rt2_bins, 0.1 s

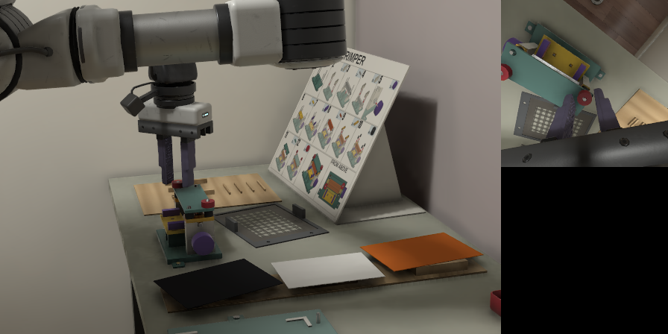R 453 323 821, -1 1 -100, -81 59 1, 28. Base. Camera 429 -958 1191, 10 96 -27, 99 -12 -3

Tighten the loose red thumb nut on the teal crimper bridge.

0 128 128 128 129 128 173 232 128 128 128
